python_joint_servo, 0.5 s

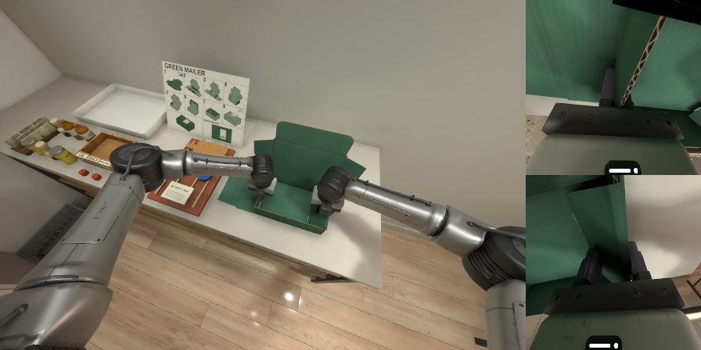R joints 82 27 -104 96 79 -79 72, 517 -111 874, 0 -10 -99, -1 -99 10, 42. L joints 75 30 -98 94 76 -76 67, 520 119 844, 0 0 -100, -1 -100 0, 2. Torso joints 417. Base. Head 18 58. Camera 227 22 1472, 51 16 -85, 31 -95 0
right.servo_j([1.439, 0.470, -1.813, 1.670, 1.384, -1.383, 1.251])
right.gripper.move(0.042)
left.servo_j([1.314, 0.525, -1.716, 1.647, 1.319, -1.318, 1.163])
left.gripper.move(0.002)
torso.move(0.417)
base.move(0.000, 0.000, 0.000)
head.move(0.315, 1.012)

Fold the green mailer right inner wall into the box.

right.servo_j([1.423, 0.463, -1.852, 1.654, 1.346, -1.410, 1.259])
right.gripper.move(0.008)
left.servo_j([1.299, 0.522, -1.724, 1.648, 1.301, -1.302, 1.173])
left.gripper.move(0.000)
torso.move(0.416)
